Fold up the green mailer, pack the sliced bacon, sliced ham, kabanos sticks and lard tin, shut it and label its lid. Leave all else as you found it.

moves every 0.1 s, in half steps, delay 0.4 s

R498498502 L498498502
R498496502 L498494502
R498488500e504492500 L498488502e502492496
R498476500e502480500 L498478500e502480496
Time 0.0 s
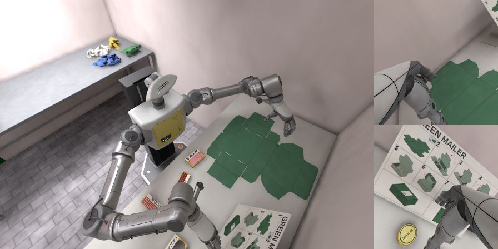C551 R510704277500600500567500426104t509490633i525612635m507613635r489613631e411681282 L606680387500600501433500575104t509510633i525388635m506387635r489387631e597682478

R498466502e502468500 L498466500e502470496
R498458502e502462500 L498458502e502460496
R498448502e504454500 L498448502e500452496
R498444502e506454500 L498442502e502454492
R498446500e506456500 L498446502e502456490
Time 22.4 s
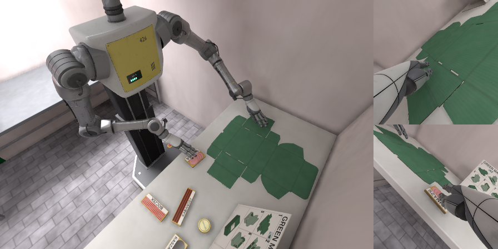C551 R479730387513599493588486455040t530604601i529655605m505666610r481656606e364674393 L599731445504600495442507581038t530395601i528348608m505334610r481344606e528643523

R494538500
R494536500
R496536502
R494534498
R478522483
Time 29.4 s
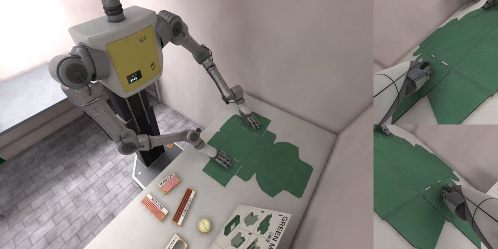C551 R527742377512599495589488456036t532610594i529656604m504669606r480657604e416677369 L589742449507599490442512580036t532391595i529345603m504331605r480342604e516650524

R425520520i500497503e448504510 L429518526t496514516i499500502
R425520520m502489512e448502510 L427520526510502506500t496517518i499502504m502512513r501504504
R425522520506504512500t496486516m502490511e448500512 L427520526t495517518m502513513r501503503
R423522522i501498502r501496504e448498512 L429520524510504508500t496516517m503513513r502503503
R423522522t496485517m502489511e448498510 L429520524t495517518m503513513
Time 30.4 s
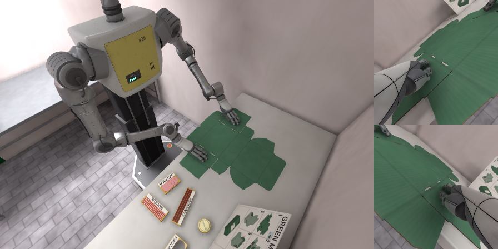C551 R494742389512599495588487454037t531608597i529654606m505667608r481656606e385679373 L558742459507599489444513582037t531392597i529345605m504334609r481345606e489650537

R450524510506502512500t495479520m502488512e474494507 L453522519t495522521m504513513
R474524503t494477521r500498502e494498504 L476522511
Rt494477522m501490510e506502502 Lt494523521r501500500
Ri500501499m501488511r500499502
Rt494477521i500502498m501488512 Lt494524522r500499499
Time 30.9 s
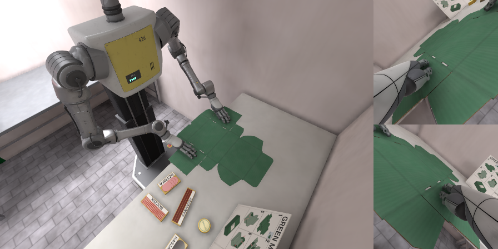C551 R478742394512599494588486454036t531608597i529653606m505667609r481655607e371676376 L542742464507599489444513582037t531393597i529345605m504334609r481345607e475648541

Rt494476522r500499501 Le526498501
Rt494475523m501487512r500499501 Lm505513512r499499499e542490507
Rt494474523 Le550486510
Rt493473523r500500499 Le550486508
Rt493473524 Lt494523521m505512512e550488506
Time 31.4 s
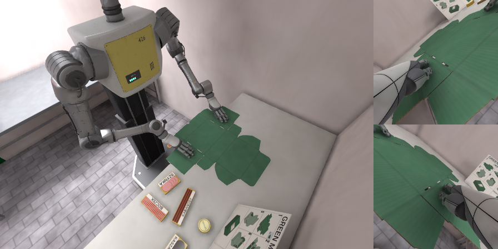C551 R476742395513599495587486453037t531607598i529654605m505666609r481655607e369676376 L540742464507599489444513582037t531393598i529345605m504335610r482345607e473647542

Rt494474523m501487512r500501499 Le550488506
Rm501488512r500501499 Le552488506
R490522498r500501499 L492522506e554484506
R494500494m501487512 L496500502e562470512
R496476488t494475522m501488512 L498474496e567454520
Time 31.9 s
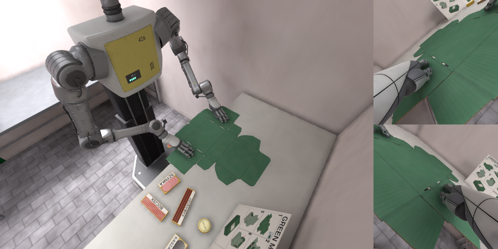C551 R476742395513599495587486453037t531607598i529655604m505665610r481655606e369676376 L540741464507599489444513582037t531393598i529345605m504334610r481344606e480644544

R501460476504496510500t494477520 L485462480510502504500m505511510e555460520
R505456462502490506500t496482514m499492506 L461464461506500502500t497514512m502505504
R508470442500480498500t498489507m499507494 L434476442504498502500t498510507m498495495
R508490424500470492500t502510492m499510491 L418488430502496500500t502491493m496490491
R507504416500466488500t504518485m499511490e494468380 L410500425500494498500t503486488m496490490
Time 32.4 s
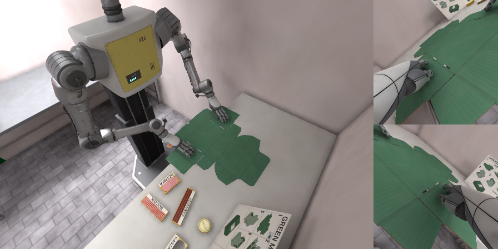C551 R476739395511599495588488453042t529598608i529655604m506657618r481656605e369676376 L540739464506599491444511582042t529401607i529345605m507341617r481344606e486639547

R509504416498466488500t504518485m500506493 L410504427498492498500t504484486m498494493
R509506416498464486500 L410504427496494498500t503489489
R508506418500464486500t502507493m500502498 L412504429496494498500t502493493e417546453
R508506418500466486500 L410502429496494498500
R510506418498466486500 L410502429498494498500
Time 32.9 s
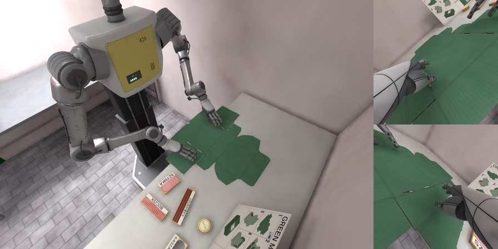C551 R478733380515599498595485472051t527591614i529655604m505662614r481656605e367672355 L524734450506600493441509580050t527407613i529345605m506337613r481344606e481643545

R509508416498466486500 L412504429498494500500
R508512418498466488500 L416508431496494500500e414524437
R510530434500468490500 L439520452496496498500e432514448
R513550452500474492500 L467534475
R511542478500486496500 L488540494498500500500
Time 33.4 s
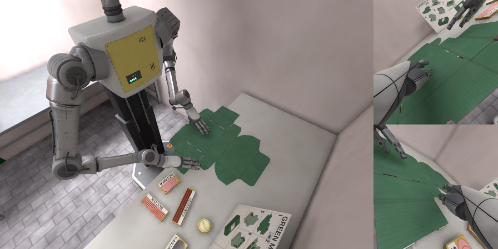C551 R482734359527596503596473503040t530604602i529655604m505666610r481656605e367662332 L501734431508599491437512576040t530396602i529345605m505335610r481344606e457655532

R506516494500496498500 L498538502496500500500
R500500502 L500524504
R498500502500500500500 Lt500502502m500499500
L500508502t499505506m499500500
Lt499504505m499501502
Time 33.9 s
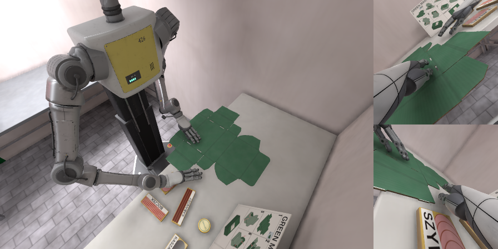C551 R484743343533594510590466526040t530604601i529655604m505666610r481656605e372661328 L488740420510599489435514574039t530395601i529345605m505335610r481344606e441659519

Lt498506507m499502503
R500498502 Lt498507508m500503504
Lt498507509e524506507
Lt498506508m500502502e547510517
Lt498506508m500502503e569512524
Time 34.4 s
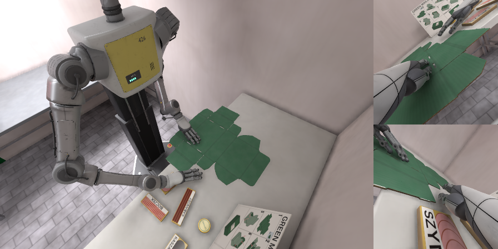C551 R485743343533594510590465527040t530604601i529655604m505666610r481656605e373661328 L488743420511599487435517574036t532391596i529345605m505333608r481344605e438659517

L502508504504500502500t498508510m500503503e573510522
Lt497509511m500502502e552508514
Lt497510512m500503503
hold
hold
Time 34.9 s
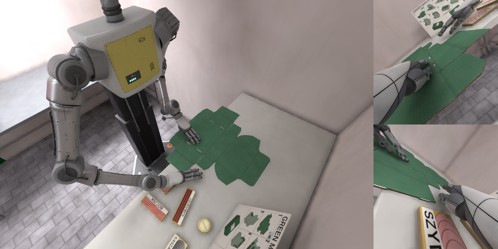C551 R484743344533594510590465527040t530604601i529655604m505666610r481656605e372661328 L488742420511598486435517574037t531392596i529345605m505333609r481344605e445660520

Lt497511512
L502510504502498500500t497512513
L506518502494498492500
L506530502486498484500t497510512e496504490
L506540502485500480500e542512497
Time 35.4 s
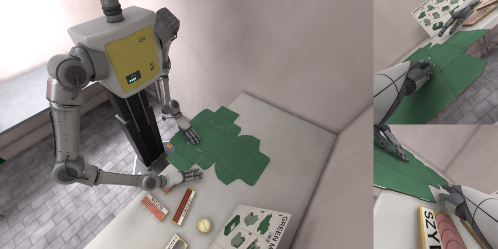C551 R484743344533594510590465527040t530604601i529655604m505666610r481656605e372661328 L488742420511598486435518574037t531392597i529345605m505334610r481344605e450661522

L508542500483500479500t497511512e578520498
L512538498483502479500t496514515e578524488
L512536496483502479500t496516517
L514534494483500477500
L514530494485500480500t495518520m499504504
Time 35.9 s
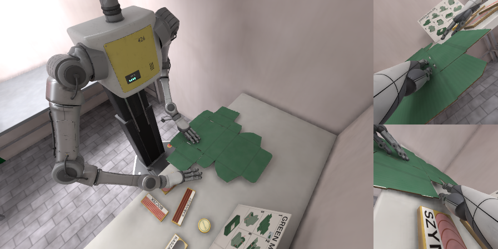C551 R484743344533594510590465527040t530604601i529655604m505666610r481656605e372661328 L489745419523594476437533570037t531392597i529345605m505334610r481344605e452661522

L510522496492500490500t495519521
Lt495520521m499505505
Lt495520521
Lt496516518
L506514502t495518520m499505506
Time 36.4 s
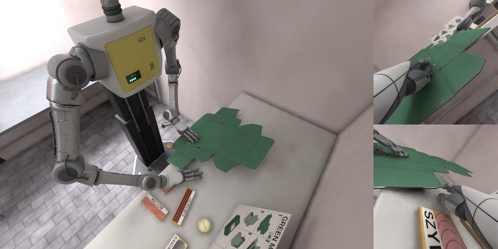C551 R484743344533594510590465527040t530604601i529655604m505666610r481656605e372661328 L492750416543579457448561560037t532392595i529345605m505333608r481344605e469667516

Lt497512515
R504500500 Lt497511514
R506502500 Lt496514517m499506507
Lt497510513m499507508
Lt497511515
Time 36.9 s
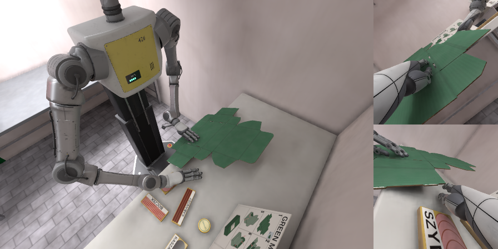C551 R484743344533594510590465527040t530604601i529655604m505666610r481656605e372661328 L492750416544577455450563559039t531394596i529345605m505333608r481343605e470668514

Lt497510513
Lt497509512m499508508
R514498506500494500500 Lt498507510
R541494521500480500500 Lm499507508
R565492532500468500500 Lt498507510
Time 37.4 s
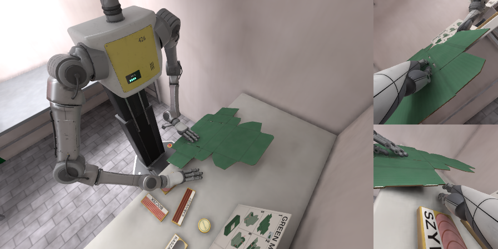C551 R485743344533594510590465527040t530604601i529655604m505666610r481656605e373662328 L492751416544577455450563559037t532392595i529345605m505333608r481343605e470668514

R573492532500462502500
R573490532500462502500 Lt498508510
R573490534502464500500 Lt497509511
R569488534502466500500 Lt497510512m500505505
R563480530502468498500 Lt497511514
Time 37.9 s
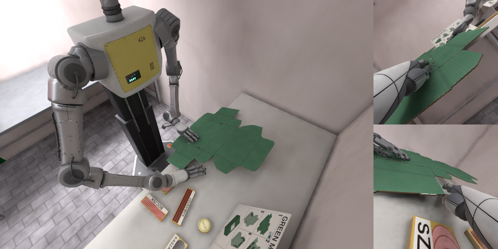C551 R492742348532594514586465538040t530604601i529655604m505666610r481656605e383660323 L492751416544578455450563559033t532389592i529345605m504335611r481344605e470668514

R555472522504472496500
R547466517506478496500 Lm500506506
R534470511504482498500 L504506502512498508500
R516484504498488502500 L502500506521498519500
R500496502494494506500 L498492508529500527500
